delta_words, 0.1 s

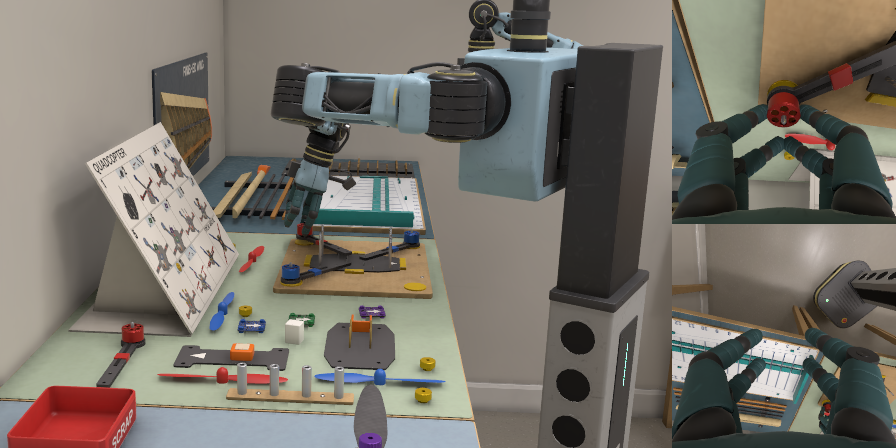R 330 255 1993, 0 100 0, 19 0 -98, 42, tips 19 -29 131, 19 29 131, -19 29 131, -19 -29 131. L -72 458 1725, -29 96 -6, 14 -2 -99, 25, tips 19 20 131, 19 -21 131, -19 -6 126, -19 6 126. Base. Camera 509, 1 26 97, 100 -2 0

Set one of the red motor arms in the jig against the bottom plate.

R right 0 open 1t500499501i500500500m500500500r500500500 L down 8 close 15t500484494i500525489m500508495r500491495
